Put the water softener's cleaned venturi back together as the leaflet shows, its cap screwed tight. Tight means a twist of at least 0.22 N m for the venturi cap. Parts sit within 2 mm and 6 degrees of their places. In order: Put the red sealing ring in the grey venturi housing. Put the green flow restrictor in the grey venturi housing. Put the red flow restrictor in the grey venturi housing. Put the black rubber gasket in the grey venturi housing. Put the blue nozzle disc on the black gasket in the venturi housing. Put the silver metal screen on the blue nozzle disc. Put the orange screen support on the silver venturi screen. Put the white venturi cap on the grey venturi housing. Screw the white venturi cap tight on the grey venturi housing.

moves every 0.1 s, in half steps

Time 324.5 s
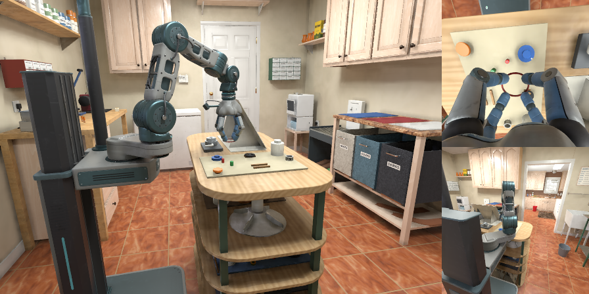C514 R505560532501600500563500577041t500470656i530500656m500530656r470500656e459465487

R390500563501496501500
R403502581500496503500
R423504597500496503500
R444502611500496503500
R466502621e523520584
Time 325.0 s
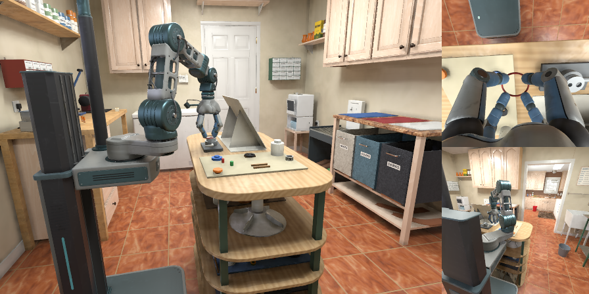C514 R485560556500600500561500579041t500470656i530500656m500530656r470500656e455464495

R487502627500498500500
R500502626500496500500
R508502627
R509504615503496500500
R507506598
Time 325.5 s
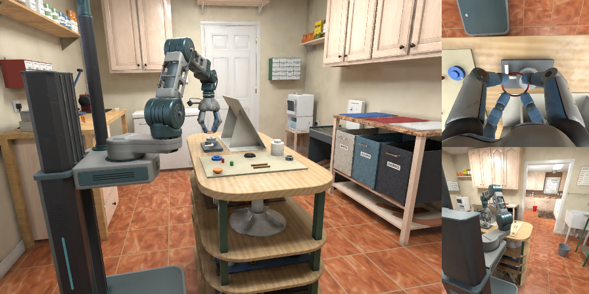C514 R485561587499600499558501581041t500470656i530500656m500530656r470500656e461472521

R505518565
R503530537
R503524513
R503510503
hold
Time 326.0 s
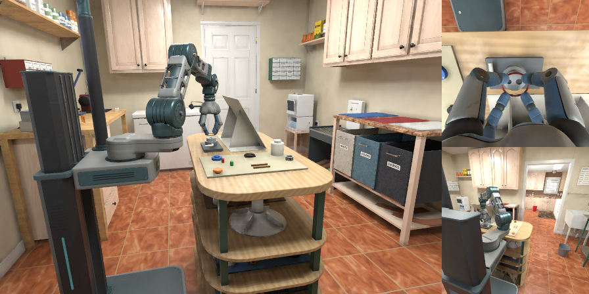C514 R486565595500600500558500581041t500470656i530500656m500530656r470500656e463476531

R499502499
R499500499
hold
hold
R501508499
R503514497
